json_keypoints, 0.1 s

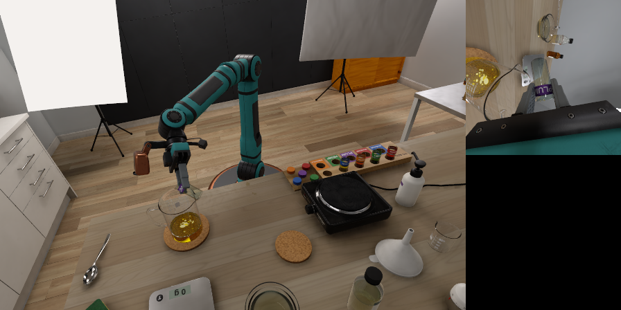R 600 -366 1117, 88 -5 -48, 46 33 82, 31. Base. Camera 1166 -327 1603, -79 17 -59, 28 95 -12
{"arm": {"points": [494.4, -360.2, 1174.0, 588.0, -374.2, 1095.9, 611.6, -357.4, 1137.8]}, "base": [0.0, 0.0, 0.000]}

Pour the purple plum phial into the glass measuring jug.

{"arm": {"points": [476.9, -303.6, 1166.1, 576.4, -313.3, 1098.8, 585.7, -302.9, 1114.4]}, "base": [0.0, 0.2, 0.000]}
